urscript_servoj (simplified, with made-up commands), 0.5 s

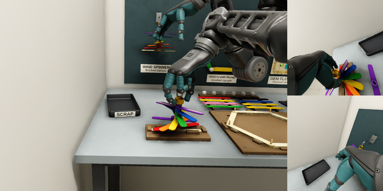R joints 11 -8 -19 136 -31 -110 53, 466 -158 268, 29 26 -92, 67 -74 0, 96, tips 15 -12 123, 21 106 124, 4 106 125, -13 107 122. L joints 55 31 -82 117 23 -104 102, 452 73 112, -1 0 -100, -91 -42 1, 35, tips 15 -22 124, 24 -73 125, 6 -72 125, -10 -41 62. Torso joints 391. Camera 571 639 300, -3 -95 -31, -100 2 3
right: servoj([0.1908, -0.1375, -0.3310, 2.3810, -0.5458, -1.9214, 0.9253])
right: rq_move(0)
right: set_thumb([0.015, -0.012, 0.123])
right: set_index([0.021, 0.106, 0.124])
right: set_middle([0.004, 0.106, 0.125])
right: set_ring([-0.013, 0.107, 0.122])
left: servoj([0.9645, 0.5419, -1.4321, 2.0485, 0.4057, -1.8113, 1.7882])
left: rq_move(161)
left: set_thumb([0.015, -0.022, 0.124])
left: set_index([0.024, -0.073, 0.125])
left: set_middle([0.006, -0.072, 0.125])
left: set_ring([-0.010, -0.041, 0.062])
set_torso([0.391])

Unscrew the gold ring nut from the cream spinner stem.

left: servoj([1.0226, 0.6892, -1.4932, 2.1326, 0.4325, -1.4899, 1.4780])
left: rq_move(160)
left: set_index([0.023, -0.072, 0.125])
left: set_ring([-0.010, -0.040, 0.066])
